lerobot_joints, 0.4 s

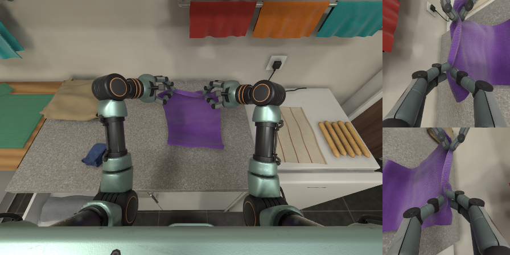R joints 15 -8 112 32 -85 -8, 579 -62 367, 56 62 -55, 70 1 72, 3, tips 0 -11 146, 12 6 147, -12 12 147. L joints 18 -7 112 28 -86 -6, 593 80 382, 60 -56 -57, -69 0 -73, 1, tips 0 16 145, 12 0 147, -12 -5 147. Torso joints 840. Base. Head 0 56. Camera 115 1 830, 56 0 -83, 0 -100 0
{"right_j1.pos": 15.2, "right_j2.pos": -7.6, "right_j3.pos": 111.6, "right_j4.pos": 31.6, "right_j5.pos": -85.1, "right_j6.pos": -8.1, "right_grip.pos": 3, "right_thumb_x.pos": 0.0, "right_thumb_y.pos": -11.3, "right_thumb_z.pos": 145.6, "right_index_x.pos": 11.5, "right_index_y.pos": 6.5, "right_index_z.pos": 147.4, "right_middle_x.pos": -11.5, "right_middle_y.pos": 12.0, "right_middle_z.pos": 146.8, "left_j1.pos": 17.6, "left_j2.pos": -6.8, "left_j3.pos": 112.4, "left_j4.pos": 28.0, "left_j5.pos": -85.9, "left_j6.pos": -5.9, "left_grip.pos": 1, "left_thumb_x.pos": 0.0, "left_thumb_y.pos": 15.9, "left_thumb_z.pos": 145.1, "left_index_x.pos": 11.5, "left_index_y.pos": -0.1, "left_index_z.pos": 146.6, "left_middle_x.pos": -11.5, "left_middle_y.pos": -5.1, "left_middle_z.pos": 146.6, "t1.pos": 840.1, "forward.pos": 0.0, "left.pos": 0.0, "turn_left.pos": 0.0, "pan.pos": 0.0, "tilt.pos": 56.1}

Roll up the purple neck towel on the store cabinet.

{"right_j1.pos": 14.4, "right_j2.pos": -7.8, "right_j3.pos": 113.3, "right_j4.pos": 31.5, "right_j5.pos": -85.7, "right_j6.pos": -8.0, "right_grip.pos": 0, "right_thumb_x.pos": 0.0, "right_thumb_y.pos": -2.4, "right_thumb_z.pos": 141.9, "right_index_x.pos": 11.5, "right_index_y.pos": -1.9, "right_index_z.pos": 143.6, "right_middle_x.pos": -11.5, "right_middle_y.pos": 5.4, "right_middle_z.pos": 144.0, "left_j1.pos": 16.8, "left_j2.pos": -7.0, "left_j3.pos": 114.0, "left_j4.pos": 27.8, "left_j5.pos": -86.6, "left_j6.pos": -5.8, "left_grip.pos": 0, "left_thumb_x.pos": 0.0, "left_thumb_y.pos": 9.4, "left_thumb_z.pos": 142.8, "left_index_x.pos": 11.5, "left_index_y.pos": 6.0, "left_index_z.pos": 144.4, "left_middle_x.pos": -11.5, "left_middle_y.pos": -0.9, "left_middle_z.pos": 144.6, "t1.pos": 840.1, "forward.pos": 15.4, "left.pos": -0.6, "turn_left.pos": 0.3, "pan.pos": 0.0, "tilt.pos": 56.1}
